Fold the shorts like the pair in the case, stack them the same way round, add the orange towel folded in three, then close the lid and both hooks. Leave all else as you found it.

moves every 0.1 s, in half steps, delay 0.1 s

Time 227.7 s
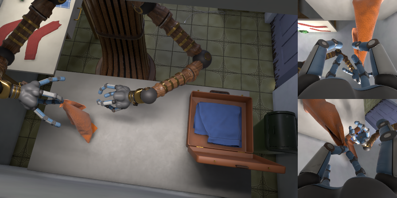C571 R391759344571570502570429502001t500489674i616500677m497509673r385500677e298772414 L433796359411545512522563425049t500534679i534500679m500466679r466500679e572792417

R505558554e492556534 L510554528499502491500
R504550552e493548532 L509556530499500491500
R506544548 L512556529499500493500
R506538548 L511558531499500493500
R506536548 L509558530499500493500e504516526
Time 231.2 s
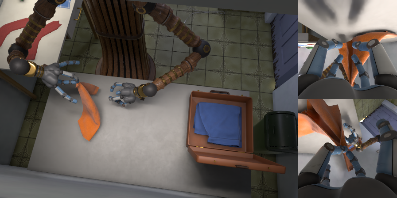C571 R395786380571570503570429503001t500489674i616500677m497509673r385500677e295803440 L439842380419557511531558424049t500534679i534500679m500466679r466500679e575805441

hold
hold
hold
hold
hold
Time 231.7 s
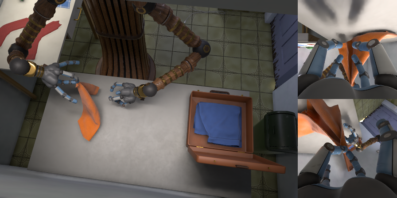C571 R395786380571570503570429503001t500489674i616500677m497509673r385500677e295803440 L439842380419557511531558424049t500534679i534500679m500466679r466500679e575805441

hold
hold
hold
hold
hold
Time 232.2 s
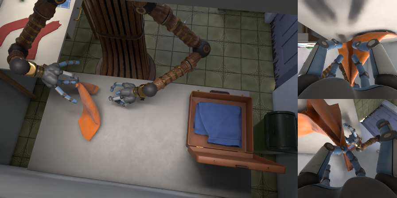C571 R395786380571570503570429503001t500489674i616500677m497509673r385500677e295803440 L439842380419557511531558424049t500534679i534500679m500466679r466500679e575805441

hold
hold
hold
hold
hold
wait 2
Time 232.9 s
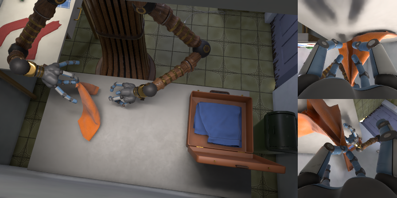C571 R395786380571570503570429503001t500489674i616500677m497509673r385500677e295803440 L439842380419557511531558424049t500534679i534500679m500466679r466500679e575805441

hold
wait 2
Le502490490
Le511474479
Le516462472
Le517456470
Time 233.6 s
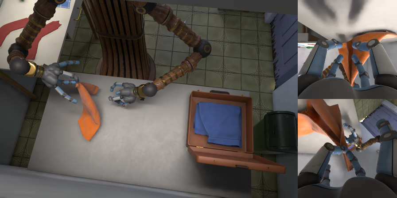C571 R395786380571570503570429503001t500489674i616500677m497509673r385500677e295803440 L439842380419557511531558424049t500534679i534500679m500466679r466500679e578800438

Le516454472
L501500503e514456471
Le513456471
Le510456472
L497498507500498500500t500506500i505500500m500495500r495500500
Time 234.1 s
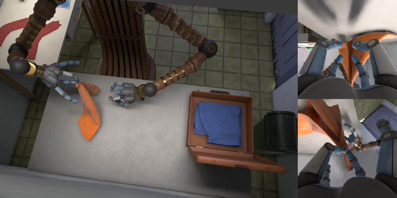C571 R395786380571570503570429503001t500489674i616500677m497509673r385500677e295803440 L439842380419557511531558424049t500534679i534500679m500466679r466500679e582787430

L496500515500494500500e506488501
L492500523499490502500t500504500e507498514
L488502528499486502500i502500500m500498500r498500500e508502521
L484502532499484502500e508508523
L483502534498482504500e505512528
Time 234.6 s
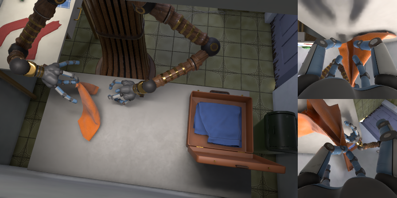C571 R395786380571570503570429503001t500489674i616500677m497509673r385500677e295803440 L438843384418557505536558427060t500540679i539500679m500461679r461500679e584786433

L480504537500480504500
L476504540500478504500
L474504541498476504500
L470504539498476504500
L467504536500474504500e459592596
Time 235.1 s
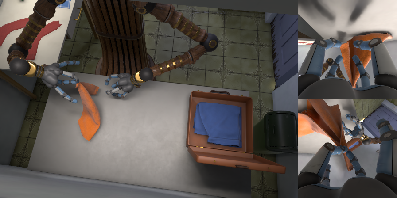C571 R395786380571570503570429503001t500489674i616500677m497509673r385500677e295803440 L432844393417554488547559435060t500540679i539500679m500460679r460500679e584796447

L464504533500472504500e452586592
L463506530498472504500e445580583
L460508527499474502500e440574574
L463504521500478500500e450554541
L468502514500484500500e470528498
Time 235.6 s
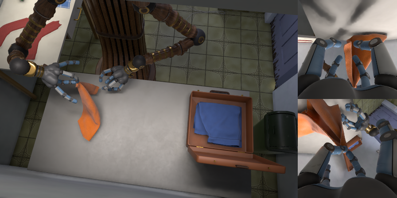C571 R395786380571570503570429503001t500489674i616500677m497509673r385500677e295803440 L421846401421550466561561449060t500540679i540500679m500460679r460500679e568821474

L475506513501488498500e494504452
L477506514501488498500e511482409
L477504512500488500500e511472383
L478502510500488500500e499474376
L479502508498486499500e485480383
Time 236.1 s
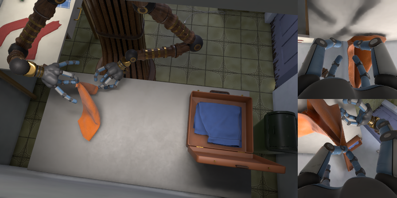C571 R395786380571570503570429503001t500489674i616500677m497509673r385500677e295803440 L414847404426551457567561457060t500540679i540500679m500460679r460500679e568817450

L479500504498488499500e473492415
L481500498500490500500e472510460
L485500494501492498500e472522488
L487500490501494498500
L487502484501496498500
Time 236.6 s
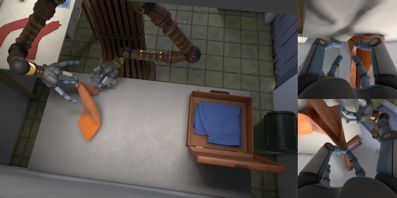C571 R395786380571570503570429503001t500489674i616500677m497509673r385500677e295803440 L409848403431551450571560464060t500540679i540500679m500460679r460500679e561819439

L490502478501496498500
L490500478501496498500
L493498480501496498500
L495498481500496500500
L496498483500496500500
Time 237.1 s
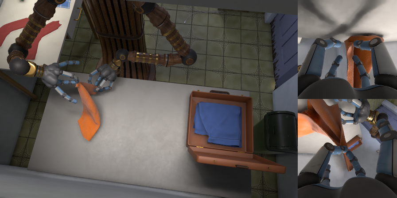C571 R395786380571570503570429503001t500489674i616500677m497509673r385500677e295803440 L407848397433553448573560467060t500540679i540500679m500460679r460500679e557822436

L498498488
hold
hold
L501500503
hold
hold
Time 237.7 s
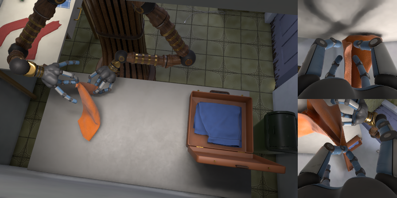C571 R395786380571570503570429503001t500489674i616500677m497509673r385500677e295803440 L406848394434553447574560468060t500540679i540500679m500460679r460500679e556823436

hold
L502500501
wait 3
Lt500494500i495500500m500505500r505500500
hold
Lt500494500i495500500m500506500r505500500
Lt500494500i495500500m500506500r505500500
Lt500495500i495500500m500506500r505500500
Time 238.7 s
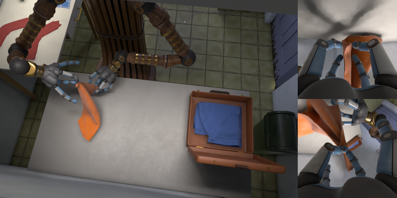C571 R395786380571570503570429503001t500489674i616500677m497509673r385500677e295803440 L406848394434553447574560468048t500533679i534500679m500466679r466500679e556823436

Lt500494500i495500500m500506500r505500500
Lt500494500i495500500m500506500r505500500
Lt500494500i495500500m500506500r505500500
Lt500494500i494500500m500506500r505500500
Lt500494500i494500500m500506500r506500500
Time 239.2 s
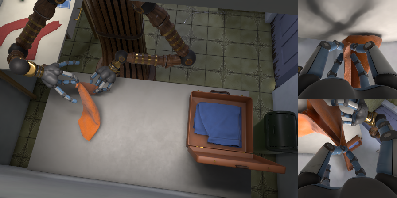C571 R395786380571570503570429503001t500489674i616500677m497509673r385500677e295803440 L406848394434553447574560468029t500523679i527500679m500475679r473500679e556823436

Lt500494500i494500500m500506500r506500500
Lt500494500i494500500m500507500r506500500
Lt500494499i494500499m500507499r506500499
Lt500494499i494500499m500507499r506500499
Lt500495500i494500500m500507500r506500500
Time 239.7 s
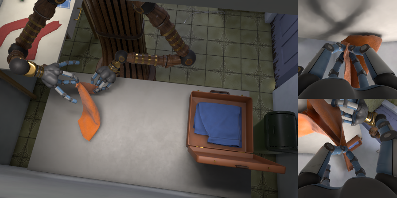C571 R395786380571570503570429503001t500489674i616500677m497509673r385500677e295803440 L406848394434553447574560468010t500514679i518500679m500484679r482500679e556823436

Lt500495500i495500500m500506500r505500500
Lt500494499i493501499m500507499r506499499
Lt500493499i492501499m500510500r508499499
Lt500492499i497501498
Lt500492496i489502495m499513494r510499495
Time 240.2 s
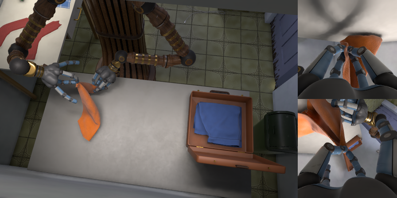C571 R395786380571570503570429503001t500489674i616500677m497509673r385500677e295803440 L406848394434553447574560468003t500511682i516498682m501488684r484501682e556823436

Lt500481489i473502485m499530484r525499485
Lt500473482i461502475m499543473r537499474
Lt500470479i459502470m498547468r540498470
L500498500t500469479
Li460501470m498544469
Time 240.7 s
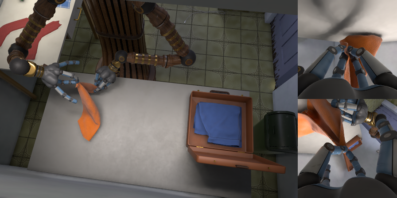C571 R395786380571570503570429503001t500489674i616500677m497509673r385500677e295803440 L406848394434553447574560468000t500511682i514499681m502492683r486503681e556823436

L497500501
hold
hold
Lr539497471
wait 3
L500498500
hold
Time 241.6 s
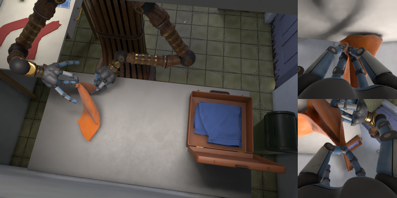C571 R395786380571570503570429503001t500489674i616500677m497509673r385500677e295803440 L406848394434553447574560468000t500511682i514499681m502492683r486503681e555823436

hold
L501500503
hold
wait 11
R500494496500504500500 L502492494499500497500
R497488488500508500500e492486494 L506484485500500496500
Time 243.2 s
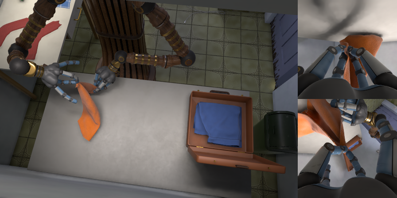C571 R395786380571570503570429502001t500489674i616500677m497509673r385500677e295803440 L406848394434553447574560468000t500511682i514499681m502492683r486503681e555823435

R496484485500510500500 L509480480498502495500
R494482484500510500500 L509478480498502495500
R493482482500512500500 L510474476499502493500
R493480480500514500500 L512472472497502492500
R492478477499514502500 L511470470495502491500
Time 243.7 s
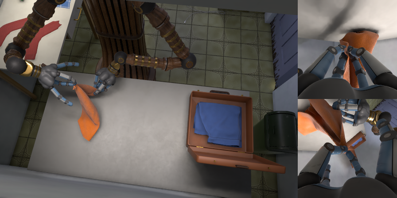C571 R393781374571570495570429494001t500489674i616500677m498509673r385500677e292798438 L409841386437557447577554466000t500511682i514499681m502492683r486503681e556818427

R493478475499514502500 L512468468495502491500
R493476475500516500500 L514464467496502489500e499474462
R491474475498518499500 L515460465496502489500
R489474474498518499500 L518458464496504489500
R490474472500518500500 L516456463497504488500
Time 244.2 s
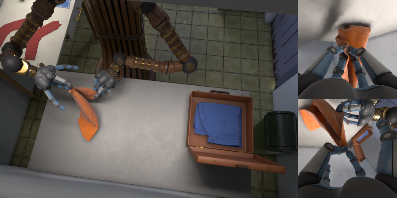C571 R390775366569571484569429483001t500489674i616500677m498509673r385500677e291793436 L412832377441561447581545462000t500511682i514499681m501492683r486503681e556810416

R488472471500520500500 L517454460497502488500
R488472471500522500500 L520452459495502487500
R488470473500524500500e489470491 L522448459495504487500
R487470475500524500500 L522446459495504487500
R485470474499524502500 L523444457493504486500
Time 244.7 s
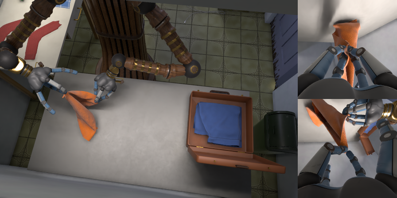C571 R387767357564571471564430469001t500489674i616500677m498509673r385500677e288786433 L418819365447566446584533457000t500511682i514499681m501492683r486504681e557794402

R485472474499522502500 L524442460494504484500
R484472476500524500500 L526440459496504485500
R484472476500526500500 L526438459496504485500
R486470477500526500500 L526434459494504484500
R488470477499526502500 L524434458494504484500
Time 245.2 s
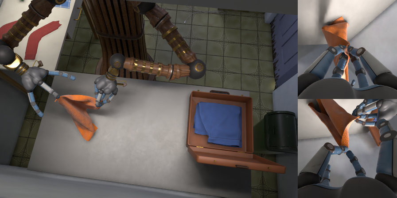C571 R382761349556572459557431455001t500489674i616500677m499509673r385500677e286780431 L424804354454570445586520453000t500511682i513499681m501492683r486504681e558777393

R490472478499526502500 L524434458494504484500
R492474477500526500500 L522432459494506484500e504412480
R495474476500526500500 L520430459494506484500
R495474476499526502500e502462481 L520430459494504484500
R497476477499526502500e502462481 L517428460494504484500
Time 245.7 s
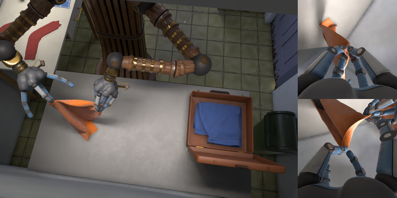C571 R379753341542573446543432441001t500489674i616500677m499509673r385500677e286769426 L431784341463573443585503448000t500511682i513499681m501492683r486504681e560749386

R499478478497526501500 L517428461494504484500
R499478478497526501500 L514430462494504484500
R499478478500524500500 L514430462494504484500
R500476480500524500500 L513432464496504485500
R500476480500524500500 L512434466496504485500e485438496
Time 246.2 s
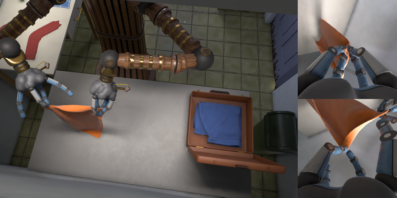C571 R378748334530573439530432433001t500489674i616500677m499509673r385500677e287762421 L435767331471575441583489445000t500511682i513499681m501492683r486504681e558734385

R498476480499524502500 L510438467494504484500e485442496
R500476480499524502500 L509442469493504486500e482450497
R500474480499522502500 L509444469495504487500
R502474481500520500500 L510446472495504487500
R503474482500520500500 L508450475495502487500
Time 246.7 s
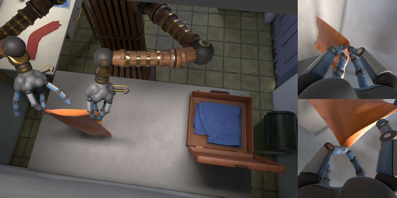C571 R377742328515573434515432428000t500489674i616500677m500509673r385500677e292752414 L438751321478576439578476442000t500511682i513499681m501492683r486504681e554719384

R505474483499520502500e524456475 L506454476494502489500
R503476484501520503500e523454477 L506456476494504489500
R504474485500518500500e515448485 L507458479496504489500e491486496
R504476485500516500500e513446490 L506462481496502489500e481472498
R504476486499516502500e515448489 L503466482496502489500
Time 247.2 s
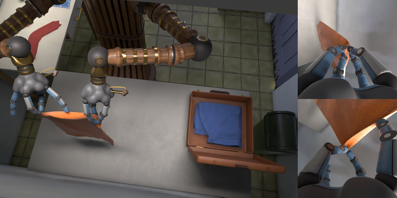C571 R378735322503574433502433426000t500489674i616500677m500509673r385500677e297739409 L440739314484576437573466441000t500511682i513499681m501492683r487505681e550710384

R503478488499514502500e515454491 L502468486495502491500
R505480489500512500500e513452495 L504470486497502492500
R504480491500512500500e513460495 L503472488497502492500
R501480492500510500500e512462497 L502476490496502494500
R503484493500508500500e513472495 L501480492498502495500
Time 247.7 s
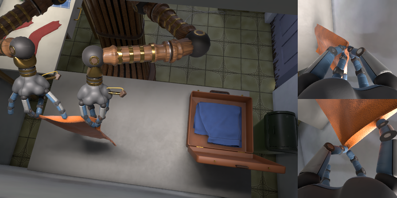C571 R379730318493575434492433426000t500489674i616500677m500509673r385500677e301723407 L441731309489575435568457440000t500511682i513499681m501492683r487505681e545701384

R502486494498508499500 L502482494498500495500
L501488498
hold
hold
hold
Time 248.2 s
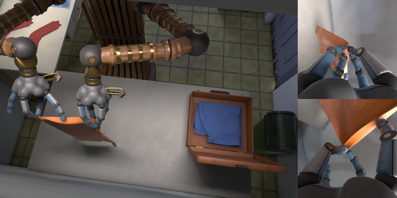C571 R379728317491574434489433427000t500489674i616500677m500509673r385500677e302721406 L441729308491575434567455441000t500511682i513499681m501492683r487505681e544700384

hold
hold
hold
L498498504
hold
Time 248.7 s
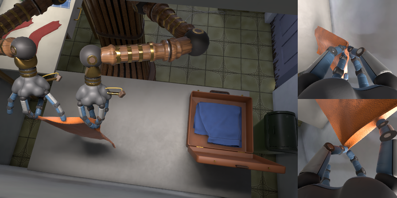C571 R379728317491574433490433427000t500489674i616500677m500509673r385500677e302721407 L441729308491575434567455441000t500511682i513499681m501492683r487505681e544700384

hold
hold
hold
hold
hold
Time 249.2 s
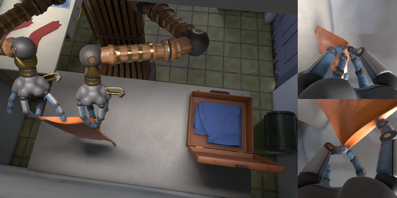C571 R379728317491574433490433427000t500489674i616500677m500509673r385500677e302721407 L441729308491575434567455441000t500511682i513499681m501492683r487505681e544700384

hold
hold
hold
hold
hold
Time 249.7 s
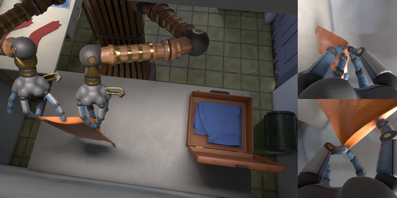C571 R379728317491574433490433427000t500489674i616500677m500509673r385500677e302721407 L441729308491575434567455441000t500511682i513499681m501492683r487505681e544700384

hold
hold
hold
hold
hold
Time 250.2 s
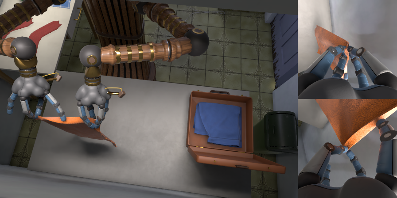C571 R379728317491574433490433427000t500489674i616500677m500509673r385500677e302721407 L441729308491575434567455441000t500511682i513499681m501492683r487505681e544700384

hold
hold
hold
hold
hold
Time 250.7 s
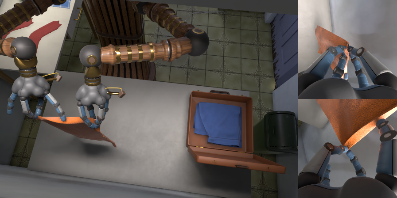C571 R379728317491574433490433427000t500489674i616500677m500509673r385500677e302721407 L441729308491575434567455441000t500511682i513499681m501492683r487505681e544700384

R498504488 L499504491
R497512477 L497512477
R496518470 L496518470
R494520467 L494518467
R493520466499500502500 L496520468
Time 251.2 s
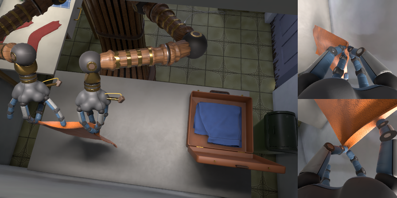C571 R378732311491574434490433426000t500489674i616500677m500509673r385500677e303723405 L440732302491575434567456441000t500511682i513499681m501492683r487505681e543702383

R494522469 L496522470
R496524470500500500500e508512492 L496522470e487518486
R496526470 L496524470498502499500e488514488
R495528472 L495528472
R496530474 L496530474
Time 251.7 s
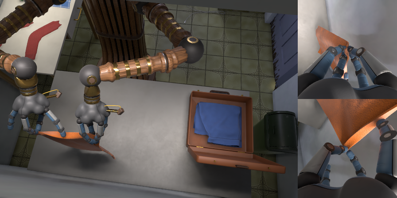C571 R377740300490575434490434426000t500489674i616500677m500509673r385500677e305727403 L439740292491575434566455440000t500511682i513499681m501492683r487505681e539707379

R494530478 L496532479
R496534483 L496532483
R498536490 L498534490
R499534497e498524499 L499536497
R501536509e495522502 L501536509
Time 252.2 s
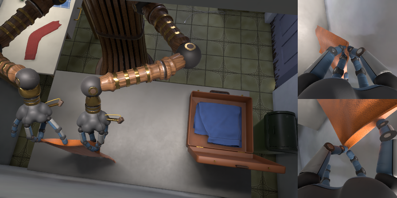C571 R376749296490575434490434426000t500489674i616500677m500509673r385500677e306732402 L438749287491575434566455440000t500511682i513499681m501492683r487505681e538712377

R501538518e491522505 L503536519
R502540527 L504538526
R504540532 L504540532
R504542537 L504544537e514518504
R503544538503500499500 L506544537502500501500
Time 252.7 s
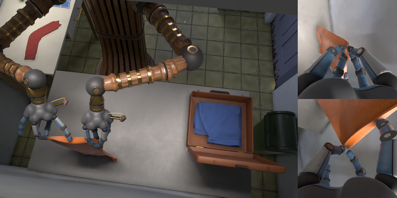C571 R377760301490574434490433426000t500489674i616500677m500508673r385500677e302739404 L439760293491574434567455440000t500511682i513499681m501492683r487505681e542718377

R504546541504500500500 L506544542504500500500
R505548544506500501500e492524508 L505548544505500498500
R506550548507500499500e492524509 L506550548505500498500
R506550553507500499500e488530512 L506550553506500501500
R508552558506500501500e488534512 L508552558506500501500
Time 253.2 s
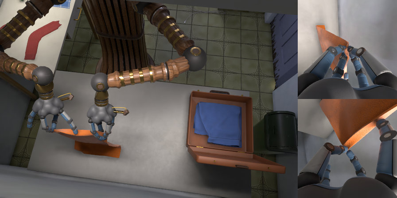C571 R378774313491577437489436424000t500489675i616500677m500508673r385500677e298746408 L440773304491577436566457439000t500511682i513499681m501492683r487505681e546722378

R508552562506500501500e487534514 L509552560507500499500
R508552562507500499500e487534516 L508552562507500499500
R507552564507500499500e492534514 L507554564507500499500
R507554566507500499500e491536516 L508556567507500499500
R508552562507500499500e494534515 L507550564505500498500
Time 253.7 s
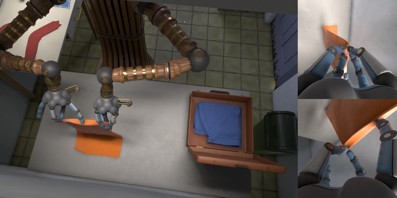C571 R380789330491580441489440421000t500489675i616500677m500508673r385500677e294756412 L443789321491580441566460437000t500511682i513499681m501492683r487505681e551729380

R505532539 L505530539
R502510516 L501508513503500499500
hold
R500498500502500501500
L501498503
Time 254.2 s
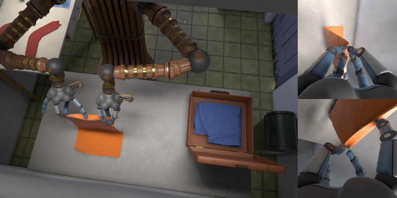C571 R381795336492582443489442419000t500489675i616500677m500508673r385500677e293760415 L444794327492581442566461436000t500511682i513499681m501492683r487505681e552732381

hold
hold
R501496503
hold
hold
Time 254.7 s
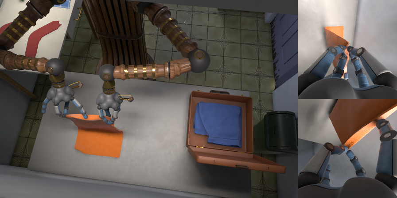C571 R382794336492582443489443419000t500489675i616500677m500508673r385500677e293760414 L444794328492581443566461436000t500511682i513499681m501492683r487505681e552732381

hold
R503522529503500499500 L502522531502500501500
R507546560504500500500 L507546560504500500500
R509556569504500500500e492536518 L509556569505500498500
R508554567504500500500e492532518 L508554567505500498500
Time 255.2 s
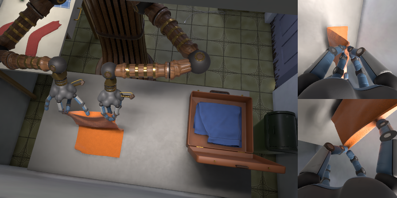C571 R383801344492583445489444418000t500489675i616500677m500508673r385500677e293764416 L445801335492583444566462435000t500511682i513499681m501492683r487505681e554736382

R507554564507500499500e495532517 L508554562507500499500
R507554560509500499500 L509554560507500499500
R508552558509500499500 L507552560507500499500
R508550558509500499500 L508552558509500499500
R506550557509500499500 L508550558510502498500
